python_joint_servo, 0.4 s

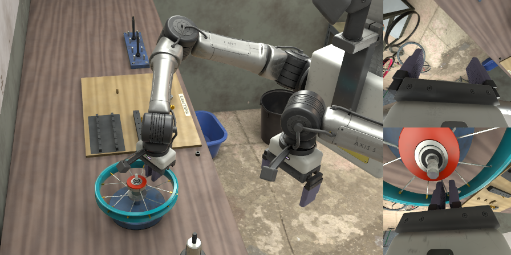R joints 113 35 -122 91 -74 82 39, 562 -241 936, -7 -16 -98, 18 -97 15, 12. L joints 122 32 -98 94 118 -97 62, 500 136 1140, 0 0 -100, 0 -100 0, 94. Torso joints 224. Base. Camera 1156 561 1830, -54 -60 -60, -77 64 5
right.servo_j([1.975, 0.611, -2.122, 1.596, -1.292, 1.437, 0.674])
right.gripper.move(0.012)
left.servo_j([2.136, 0.558, -1.713, 1.642, 2.058, -1.699, 1.082])
left.gripper.move(0.094)
torso.move(0.224)
base.move(0.000, 0.000, 0.000)

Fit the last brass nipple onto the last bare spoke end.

right.servo_j([1.978, 0.610, -2.116, 1.591, -1.286, 1.444, 0.665])
right.gripper.move(0.010)
